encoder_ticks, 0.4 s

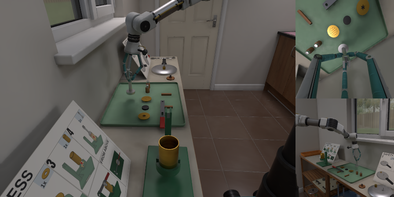R joints 80 57 -103 82 81 -59 9, 647 -458 136, 17 -1 -98, 93 34 16, 13, tips 0 -12 198, 12 7 199, -11 6 199. Torso joints 515. Base. Camera 535 448 525, 2 -87 -50, -100 0 -4
2957,2694,876,2977,2974,1375,2148,13,0,-12,198,12,7,199,-11,6,199,515,0,0,2048

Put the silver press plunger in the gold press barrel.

3013,2659,883,3103,2934,1271,2429,0,0,-2,195,-2,-2,193,4,-1,193,515,0,0,2048
